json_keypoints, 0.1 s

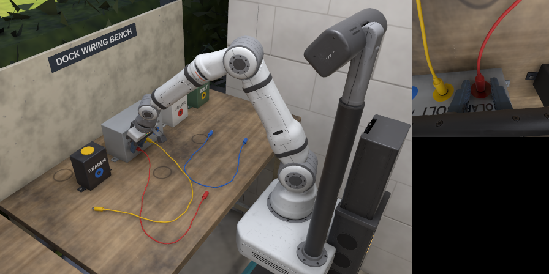R 629 154 940, 41 2 -91, -4 100 0, 32. Camera -219 873 1761, 48 -65 -58, -81 -59 -1
{"arm": {"points": [579.3, 152.1, 1049.1, 629.9, 127.8, 939.8, 628.0, 180.1, 939.9]}}

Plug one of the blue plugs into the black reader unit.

{"arm": {"points": [566.0, 146.8, 1072.8, 613.9, 116.3, 963.5, 617.2, 171.6, 963.6]}}
